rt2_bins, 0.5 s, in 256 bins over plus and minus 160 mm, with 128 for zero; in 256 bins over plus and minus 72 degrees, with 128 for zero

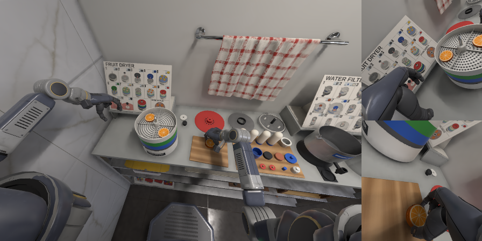R 508 -138 837, 6 -4 -100, 72 70 2, 34, tips 15 11 125, 15 77 125, 6 43 68, -10 40 60, -21 40 54. L 498 382 1052, 0 0 -100, -90 44 0, 69, tips 15 -5 124, 24 -88 125, 6 -89 125, -10 -40 66, -21 -39 59. Base. Head 5 50. Camera 110 8 1500, 64 6 -77, 9 -100 0

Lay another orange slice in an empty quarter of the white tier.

0 128 128 179 128 128 128 203 128 128 128 128 128 128 128 129 126 128 129 127 128 129 127 128 128 128 128 128 128 73 128 128 128 128 128 128 128 128 128 128 128 128 128 128 128 128 128 128 128 128
